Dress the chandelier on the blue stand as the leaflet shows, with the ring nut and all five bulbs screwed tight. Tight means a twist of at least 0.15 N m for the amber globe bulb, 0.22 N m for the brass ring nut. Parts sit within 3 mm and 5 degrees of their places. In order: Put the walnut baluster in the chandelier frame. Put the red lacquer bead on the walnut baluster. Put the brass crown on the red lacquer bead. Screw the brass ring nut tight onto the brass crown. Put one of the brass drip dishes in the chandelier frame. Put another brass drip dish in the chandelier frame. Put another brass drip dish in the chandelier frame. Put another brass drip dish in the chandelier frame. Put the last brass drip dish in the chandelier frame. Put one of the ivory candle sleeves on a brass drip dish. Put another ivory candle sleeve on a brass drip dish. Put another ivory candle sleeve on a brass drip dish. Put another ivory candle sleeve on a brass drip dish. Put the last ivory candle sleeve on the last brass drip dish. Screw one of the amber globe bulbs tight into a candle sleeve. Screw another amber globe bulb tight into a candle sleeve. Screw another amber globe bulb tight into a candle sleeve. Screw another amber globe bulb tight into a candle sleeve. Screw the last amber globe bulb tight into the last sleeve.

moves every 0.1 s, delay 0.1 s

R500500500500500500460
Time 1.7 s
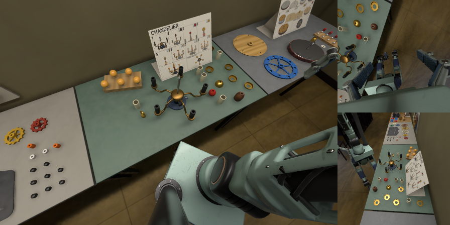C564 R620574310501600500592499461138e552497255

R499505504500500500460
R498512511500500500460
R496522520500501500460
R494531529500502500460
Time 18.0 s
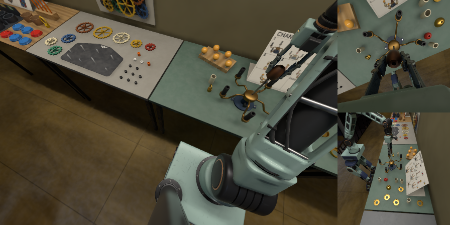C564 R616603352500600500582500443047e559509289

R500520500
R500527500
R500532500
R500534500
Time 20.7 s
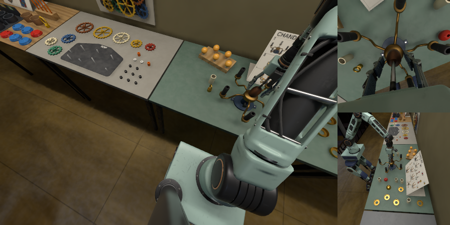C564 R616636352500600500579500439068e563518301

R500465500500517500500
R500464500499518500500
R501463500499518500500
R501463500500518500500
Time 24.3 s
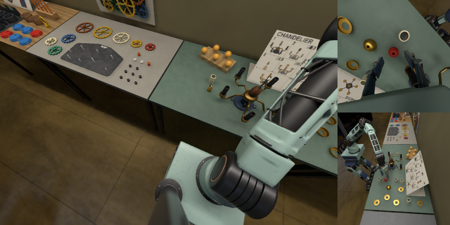C564 R664648317500600500414500449072e588537306

hold
hold
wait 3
R500509500
R500518500
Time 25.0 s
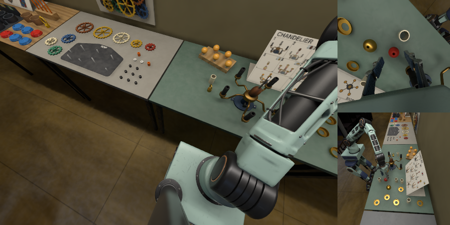C564 R664649317500600500414500450072e588537306

R500527500500500501500
R500531500e508518507
R500526499
R500517500
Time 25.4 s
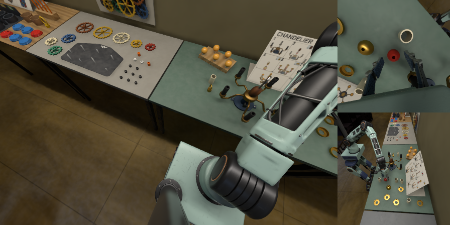C564 R664659317499600500414499450072e591543308

R500508500
hold
hold
R500499500500500500468
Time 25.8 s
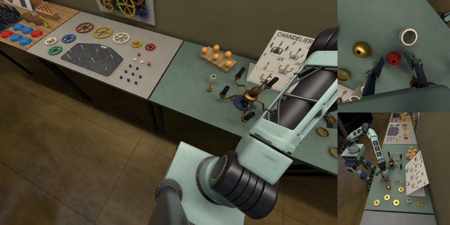C564 R664664317499600500414499450072e592546309

hold
hold
hold
hold
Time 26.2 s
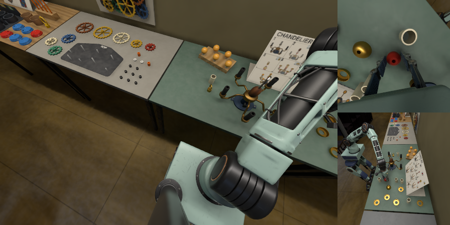C564 R664664317499600500414499450052e592545309

hold
hold
R500500500500500500494
hold
hold
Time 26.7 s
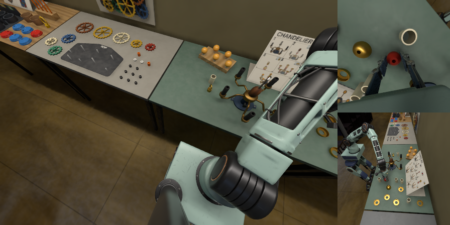C564 R664664317499600500414499450044e592546309

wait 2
R500491500500497500500
R500481500500494500500
R500467500500490500500
R500458500500487500500
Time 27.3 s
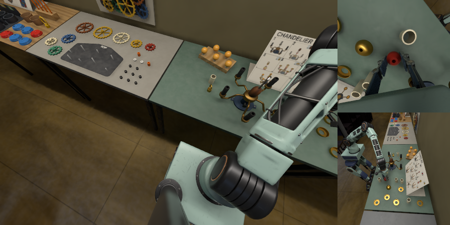C564 R664660317500600500416500446044e591543308

R500451500500485500500
R500448500500483500500
R500448500500483501500
R499448501499483501500
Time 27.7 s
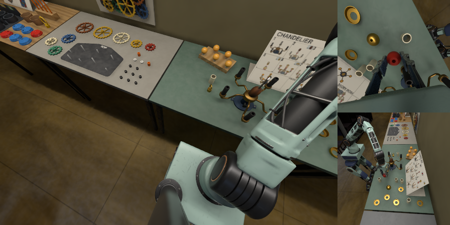C564 R664639317500600500430501429044e586532302

R497449506499484501500
R494451514500484500500
R490460523500484500500e488491498
R487471528500486501500
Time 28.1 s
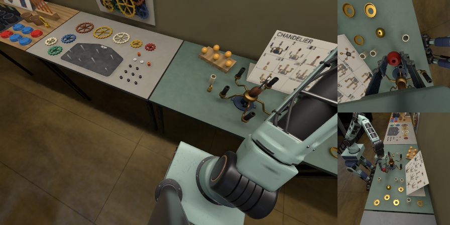C564 R663617320500600500450500414044e581523297

R487483526500489501500
R490491521500492500500
R491495518500493500500
R490496518500494500500
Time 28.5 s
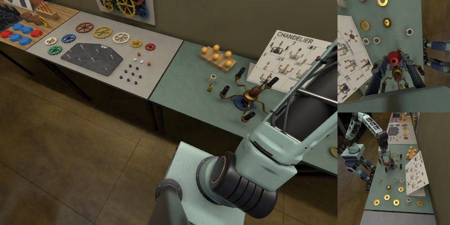C564 R657608330500600500466500406044e578522298

R484493524501491500500
R476490530501487500500
R467488532500485500500
R461488530500484500500
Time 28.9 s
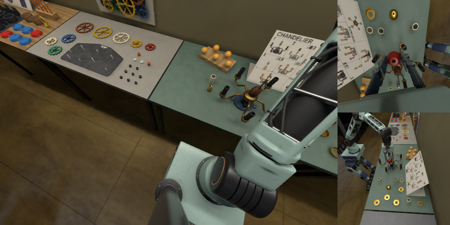C564 R650605340500600500480500402044e574521299

R456488525500484501500
R454488519500484501500
R458489515500485501500
R464491512500488501500
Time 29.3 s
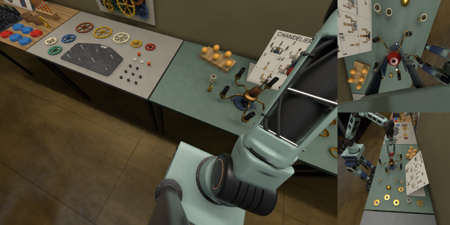C564 R631599351500600500504500400044e563515297

R475494508500492501500
R484496505500492500500
R492498503500480500500e497499499
R497500501500466501500
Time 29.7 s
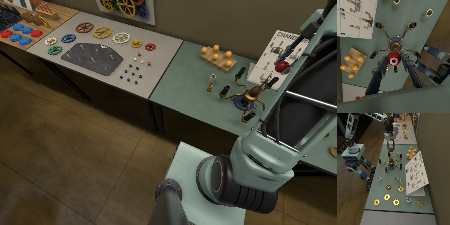C564 R619596355500600500519500402044e557512294

R500501500500460501500
R501500499500461500500
R500499500501468500500
R500499500501476500500
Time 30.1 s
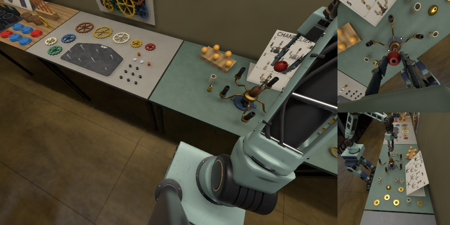C564 R618596355499600500568500426044e559511293

R501500500500488500500
R500500500500496500500
hold
hold
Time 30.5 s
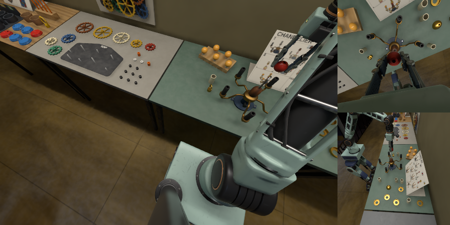C564 R618596355499600500582501443044e560511291

hold
hold
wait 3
R497507497
R495514493
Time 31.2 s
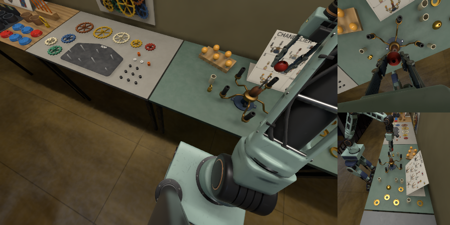C564 R618596355499600500582501443044e560510291

R494516493
R496515495
R498513497
R500513499
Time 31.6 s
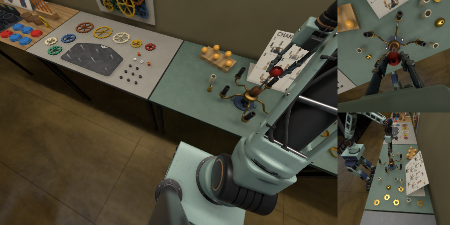C564 R617602352499600500582501443044e559510290

R500516500
R500521500
R501526500
R501530500
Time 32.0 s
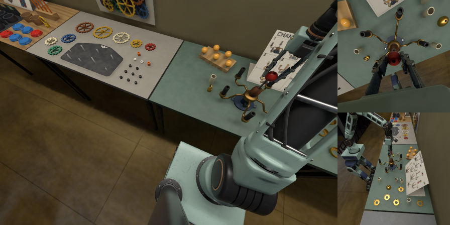C564 R616610352499600500582501443044e560511292

R501530500
R501526500
R501518500
R501511500
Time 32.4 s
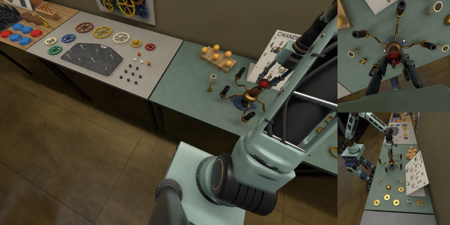C564 R616622352499600500582501443044e562514296

R501505500
hold
hold
R501503500500500500522
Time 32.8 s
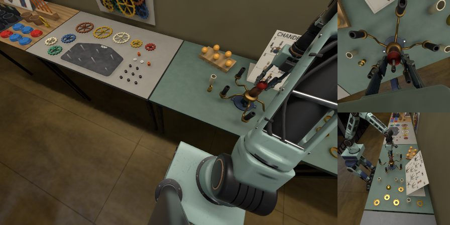C564 R617625352499600500582501443044e562515297

hold
hold
hold
hold
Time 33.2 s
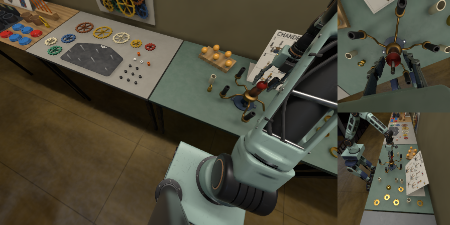C564 R617626352499600500582501443066e562515297

hold
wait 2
R499491500500501500500
R499480500500502500500
R500467500500503499500
